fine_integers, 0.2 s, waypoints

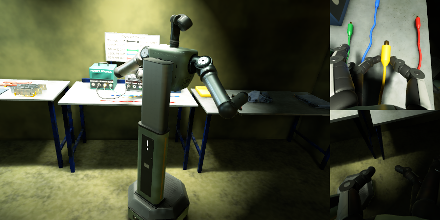R 377 -343 1003, 60 41 -69, 57 -82 1, 43, tips 0 -31 144, 23 101 131, 0 30 146, -23 100 131. L 458 485 926, 52 -45 -73, -67 -75 -2, 16, tips 0 19 144, 23 -81 144, 0 -15 146, -23 -78 145. Base. Camera -1166 -852 1669, 74 54 -41, 61 -79 7
37681,-34317,100288,-25695,-8054,-11136,4286,0,-3100,14449,2303,10100,13067,0,2956,14614,-2303,10021,13132,45756,48471,92615,25300,-9795,10167,1592,0,1861,14439,2303,-8097,14355,0,-1502,14611,-2303,-7768,14539,0,0,0

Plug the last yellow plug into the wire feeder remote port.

37541,-34339,100328,-25692,-8057,-11157,4308,0,-3110,14443,2303,10325,12847,0,2963,14608,-2303,10339,12822,44630,50868,95066,26624,-8223,10521,48,0,634,13993,2303,-7704,14560,0,427,13777,-2303,-7780,14532,1,2,-4
